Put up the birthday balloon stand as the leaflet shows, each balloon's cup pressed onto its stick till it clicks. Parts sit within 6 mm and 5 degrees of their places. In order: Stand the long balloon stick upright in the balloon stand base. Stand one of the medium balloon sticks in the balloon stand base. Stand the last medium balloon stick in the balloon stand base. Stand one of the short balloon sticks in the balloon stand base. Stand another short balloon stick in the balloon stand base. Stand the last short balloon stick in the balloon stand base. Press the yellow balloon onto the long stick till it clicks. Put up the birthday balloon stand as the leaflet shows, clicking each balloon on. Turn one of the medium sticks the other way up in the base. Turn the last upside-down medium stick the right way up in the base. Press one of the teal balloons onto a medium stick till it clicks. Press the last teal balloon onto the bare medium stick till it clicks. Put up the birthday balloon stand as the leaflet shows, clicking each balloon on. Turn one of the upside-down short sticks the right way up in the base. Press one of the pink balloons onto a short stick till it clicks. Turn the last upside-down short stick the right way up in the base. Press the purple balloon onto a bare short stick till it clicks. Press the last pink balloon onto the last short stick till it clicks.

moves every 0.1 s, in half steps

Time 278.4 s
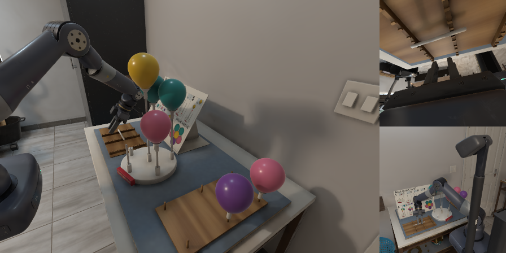C526 R406608450447583482546510412026e406505402

R499496492503564506500
R503496493503566506500
R505496493503566506500
R507496493501564506500
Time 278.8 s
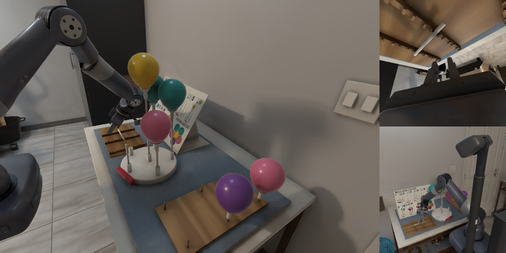C526 R407608448443581515493513401026e410497394

R513494491501564506500
R521492492501564508500
R527488491500564510500
R533488492498560513500
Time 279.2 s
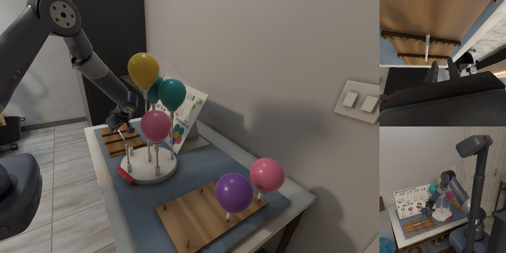C526 R412606447451577541447510416026e411491387

R537486493499556515500
R538488495501548514500
R534488496501540514500
R528494499500530512500
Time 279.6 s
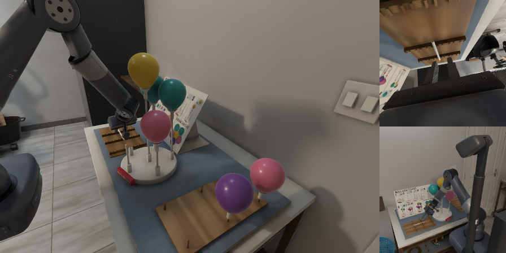C526 R420604446459572556421503439026e414488382

R519500503500522508500
R509508506501514504500
R501514508500508502500
R497510507
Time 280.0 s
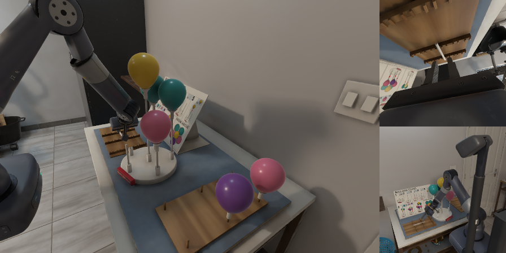C526 R421606448462571560416500446026e416490382

hold
R500498498
hold
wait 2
R493510507500500500494
